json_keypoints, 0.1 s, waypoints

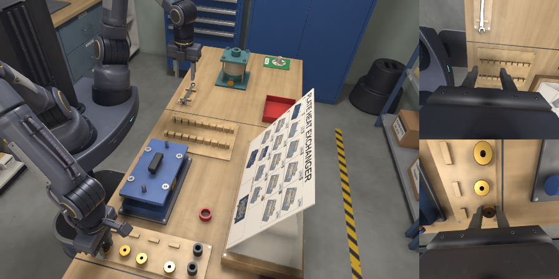R 343 -455 24, 0 0 -100, 0 -100 0, 29. L 371 155 202, 0 0 -100, 100 0 0, 50. Base. Camera 668 -753 756, -15 72 -67, 97 24 4
{"right": {"points": [342.5, -455.5, 144.4, 342.4, -430.4, 24.5, 342.6, -479.6, 24.3]}, "left": {"points": [370.6, 154.8, 322.3, 405.8, 155.0, 202.4, 335.9, 154.8, 202.3]}, "base": [0.0, 0.0, 0.000]}

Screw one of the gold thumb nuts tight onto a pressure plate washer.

{"right": {"points": [342.2, -455.1, 144.7, 342.6, -444.2, 24.7, 342.7, -465.9, 24.7]}, "left": {"points": [371.3, 155.4, 321.7, 406.0, 155.4, 201.6, 336.1, 155.5, 201.8]}, "base": [0.6, 0.6, -0.001]}
